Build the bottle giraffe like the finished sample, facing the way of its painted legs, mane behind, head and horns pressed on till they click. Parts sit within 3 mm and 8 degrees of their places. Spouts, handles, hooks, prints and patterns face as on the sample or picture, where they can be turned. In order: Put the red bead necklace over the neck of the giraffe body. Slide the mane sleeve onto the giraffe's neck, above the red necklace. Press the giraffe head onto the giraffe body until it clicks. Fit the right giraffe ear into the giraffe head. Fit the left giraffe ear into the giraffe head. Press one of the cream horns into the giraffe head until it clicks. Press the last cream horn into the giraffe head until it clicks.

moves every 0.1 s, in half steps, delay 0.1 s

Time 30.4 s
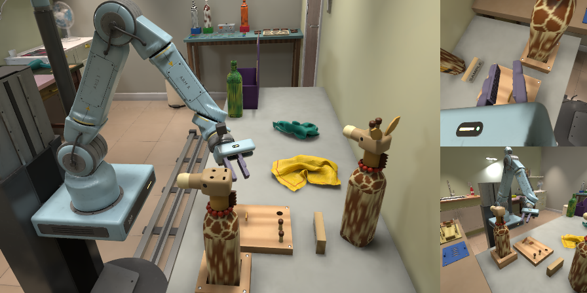C529 R503614409528547416406495466023e438523452

R503572541515532501500
R503570541516532501500
R503570541518530502500
R503566541521528501500
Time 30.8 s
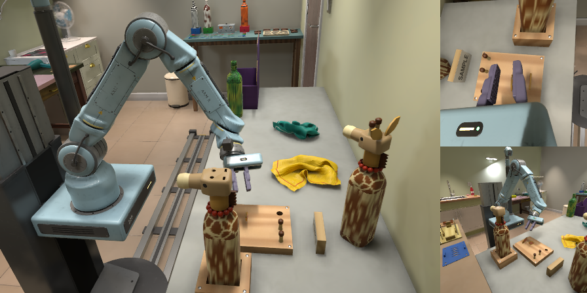C529 R503630418507556417401497490023e452533455

R505560537521526499500
R506556533521526499500e535534482
R505542525516520497500e525526481
R501528517511512497500
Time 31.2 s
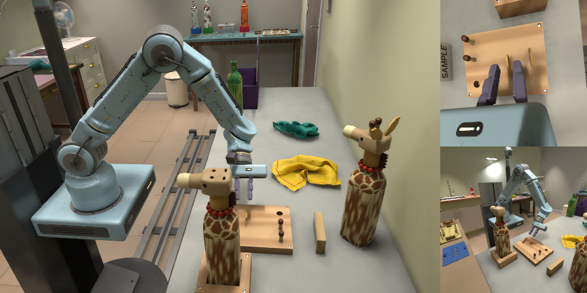C529 R504643425492567427400498509023e461541454

R499514510
R501504503503502499500
R502500501
hold
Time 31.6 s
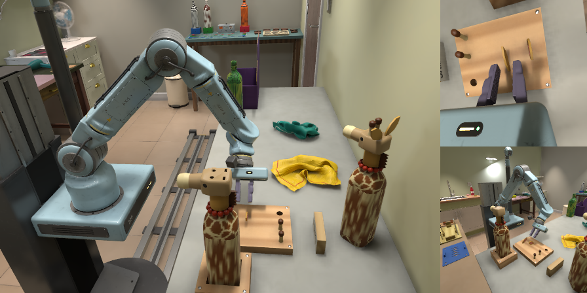C529 R504645427490570430401499513023e463543452

hold
R505510491
R514522484
R514538482
R510548489500500500489
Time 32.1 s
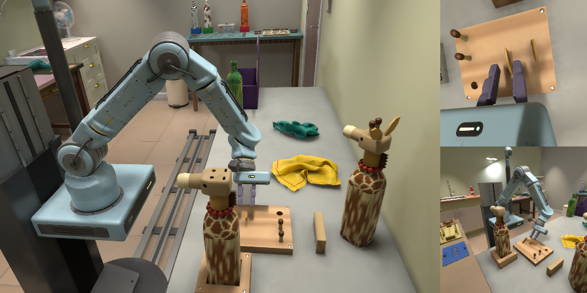C529 R506649425490570430401499513023e465545451

R507542492
R508528496
R504516499
hold
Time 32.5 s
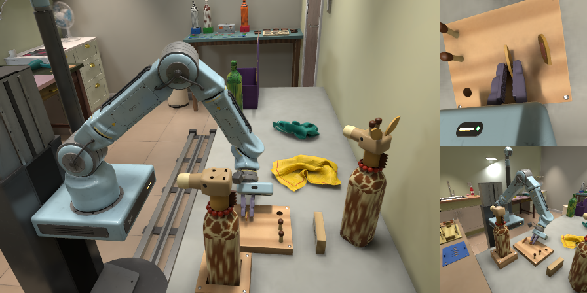C529 R508657424490570430401499513012e470551450

hold
R500500500500500500488
R500500500
hold
